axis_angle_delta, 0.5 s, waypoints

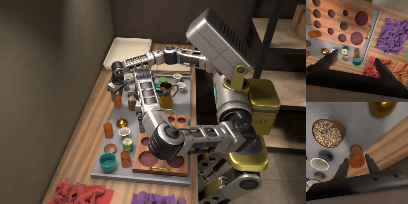R 604 -292 81, 13 -7 -99, 50 87 0, 49. L 392 95 295, 0 0 -100, 0 100 0, 110. Base. Camera 274 881 1063, 8 -76 -65, -99 -10 0

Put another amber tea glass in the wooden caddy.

right position: -0.2 0.0 1.6; gripper: 3.7
base: 0.0 0.0 0.0
